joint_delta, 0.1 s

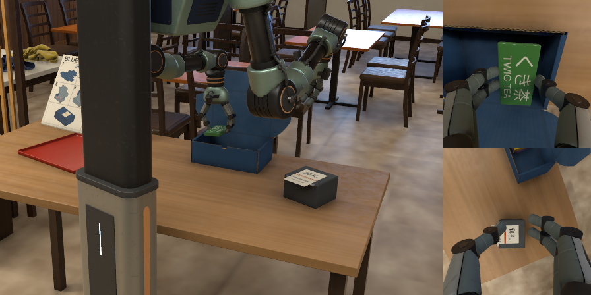R joints 7 7 114 30 -112 15, 447 -184 286, 9 35 -93, 100 -4 8, 33, tips 0 -26 146, 12 25 147, -12 25 147. L joints 16 -6 73 0 -89 -72, 502 172 115, 0 -10 -100, -28 96 -9, 51, tips 0 34 145, 12 -34 147, -12 -34 147. Torso joints 935. Base. Camera -994 -1011 715, 74 58 -33, 62 -78 3

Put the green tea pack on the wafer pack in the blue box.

R500500500500500500501t500500500i500500500m500500500 L538480373461588516485t500491499i500507499m500508499 B500500500
